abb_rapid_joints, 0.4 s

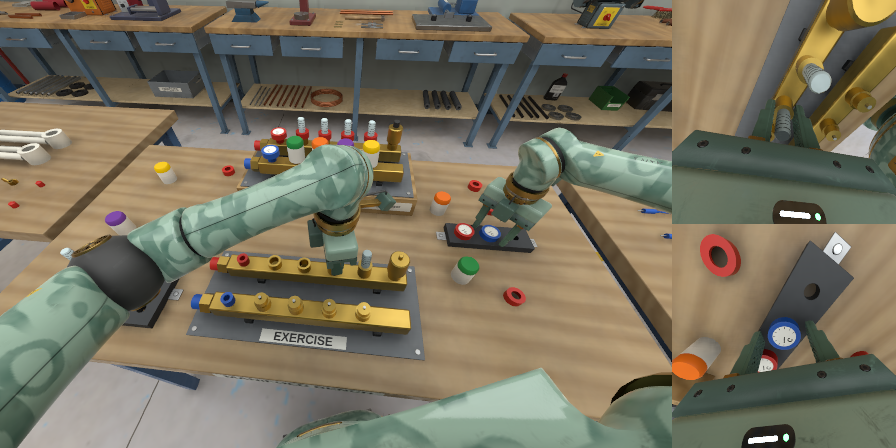R joints 64 79 -72 101 -126 92 60, 410 -460 912, 0 1 -100, -91 -42 -1, 58. L joints 72 -3 -75 91 114 -134 -137, 388 -79 962, 1 1 -100, -100 8 -1, 26. Torso joints 348. Base. Head -14 50. Camera 137 -19 1380, 62 -15 -77, -24 -97 0
T_ROB_R: MoveAbsJ [63.5,78.6,-71.8,101.2,-126.0,92.0,59.9], vmax, fine, tool0;
T_ROB_R: g_MoveTo 58.2;
T_ROB_L: MoveAbsJ [72.2,-2.8,-75.3,91.1,114.1,-134.0,-137.5], vmax, fine, tool0;
T_ROB_L: g_MoveTo 25.6;
Set_torso [348.4];
Set_base [0.0,0.0,0.0];
Set_head [-13.8,49.9];

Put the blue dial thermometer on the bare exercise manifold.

T_ROB_R: MoveAbsJ [63.5,78.6,-71.8,101.1,-125.9,92.0,59.9], vmax, fine, tool0;
T_ROB_R: g_MoveTo 31.2;
T_ROB_L: MoveAbsJ [72.3,-2.8,-75.4,91.1,114.2,-134.0,-137.4], vmax, fine, tool0;
T_ROB_L: g_MoveTo 36.6;
Set_base [0.0,0.1,0.0];
